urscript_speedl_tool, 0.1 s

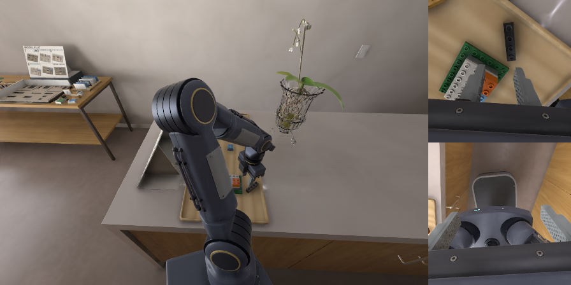R 404 232 -62, 0 100 0, 24 0 -97, 110. L 139 592 394, -1 100 0, 43 0 -90, 38. Base. Head 76 44. Camera 678, 0 70 72, 100 0 0

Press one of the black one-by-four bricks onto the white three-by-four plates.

speedl(in_tool([0.000, 0.000, 0.000, 0.00, 0.00, 0.00]), a=5) # right
rq_move(0) # right
speedl(in_tool([0.069, 0.044, 0.077, 0.03, 0.01, -0.59]), a=5) # left
rq_move(196) # left
set_base([0.000, 0.000, 0.00])
set_head([0.00, 0.00])
